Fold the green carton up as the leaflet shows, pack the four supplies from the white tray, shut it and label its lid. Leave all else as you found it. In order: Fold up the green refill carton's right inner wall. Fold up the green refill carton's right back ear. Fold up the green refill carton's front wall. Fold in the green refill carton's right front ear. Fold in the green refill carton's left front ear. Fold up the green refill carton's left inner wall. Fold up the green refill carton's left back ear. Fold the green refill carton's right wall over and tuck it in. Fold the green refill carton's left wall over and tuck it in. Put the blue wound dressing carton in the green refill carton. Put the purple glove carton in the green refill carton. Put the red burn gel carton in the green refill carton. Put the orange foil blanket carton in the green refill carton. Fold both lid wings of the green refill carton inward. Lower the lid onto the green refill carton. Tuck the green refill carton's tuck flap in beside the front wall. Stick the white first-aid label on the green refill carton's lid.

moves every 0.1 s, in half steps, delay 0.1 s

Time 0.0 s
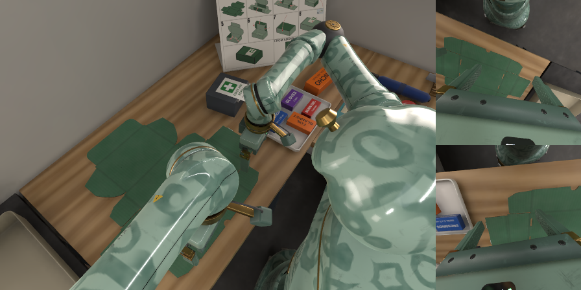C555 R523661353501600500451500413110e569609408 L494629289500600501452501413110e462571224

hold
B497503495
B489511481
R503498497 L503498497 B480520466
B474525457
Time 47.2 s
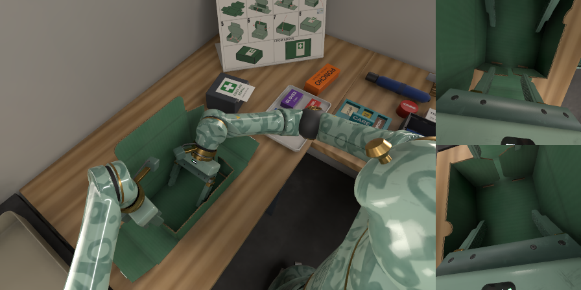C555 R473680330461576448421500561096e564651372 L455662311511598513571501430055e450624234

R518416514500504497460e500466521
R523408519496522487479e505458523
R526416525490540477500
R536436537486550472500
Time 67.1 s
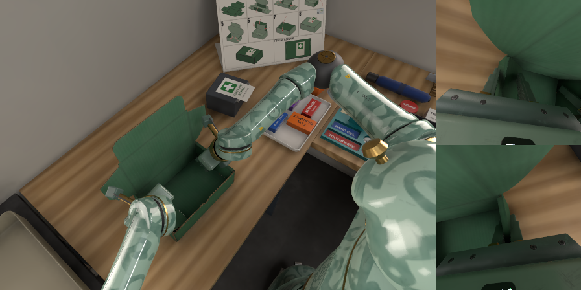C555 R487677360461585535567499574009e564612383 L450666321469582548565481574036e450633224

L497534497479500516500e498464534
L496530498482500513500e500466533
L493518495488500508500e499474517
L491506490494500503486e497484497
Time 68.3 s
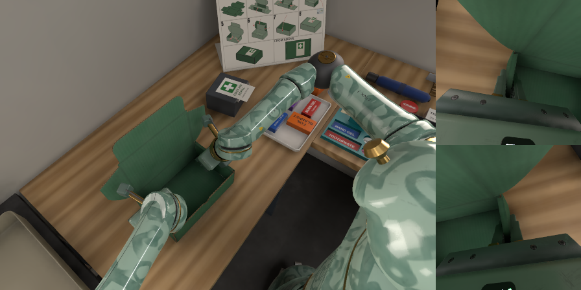C555 R486677359461585535567500575009e563613383 L448673318459584537566499575010e449622229

L497534500e500502503
L497530500501502504510e500502500
L496528501503502506506
hold
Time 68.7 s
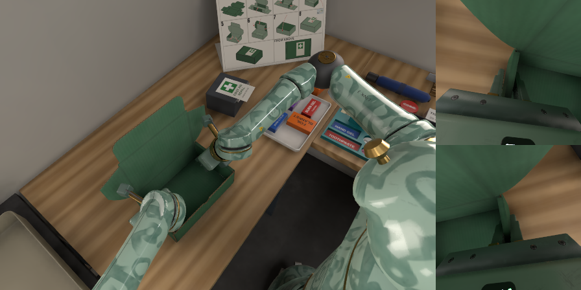C555 R486677359461585535567500575009e564612383 L449675318462586534566500575017e449620231

hold
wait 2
R499508501504498504510 L494528503
R499508501504498504507 L494534503
L494536503
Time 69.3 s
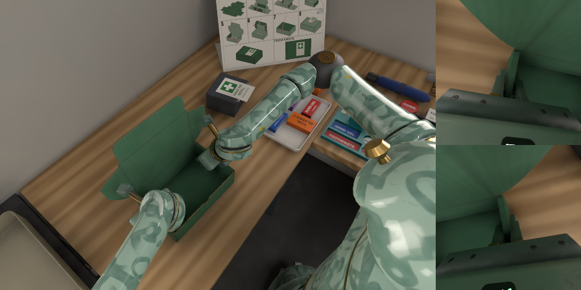C555 R486677359461585535567500575019e564613383 L449675318462586534566500575016e449620231

L494536503
hold
hold
L491526502
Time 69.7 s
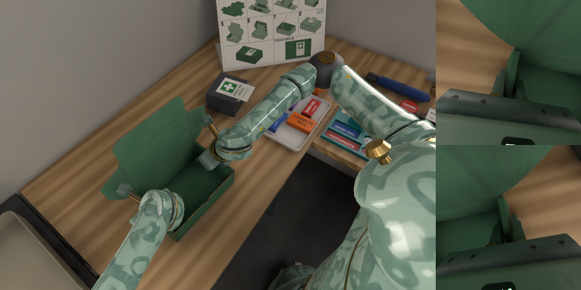C555 R486677359461585535567500575016e564613383 L449675318464587533567499575016e449620231

L491516502
L491508502
R499504501504500504508 L491498502508500512508
R497490500 L493484504
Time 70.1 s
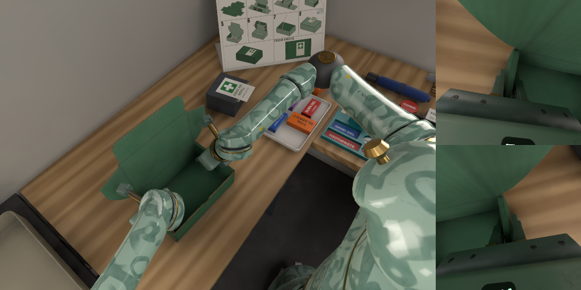C555 R486677359461585535567500575016e563612383 L449674318463586534567500575016e449620230

R494476500 L494472503
R494478500 L496476501
R497488497
hold
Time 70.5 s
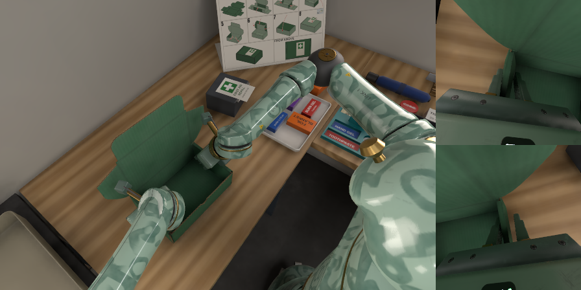C555 R486673360460584537567499575024e563610383 L448670318460584536567500574024e449618230

hold
L500500500501498501500
hold
L501500499500500500500
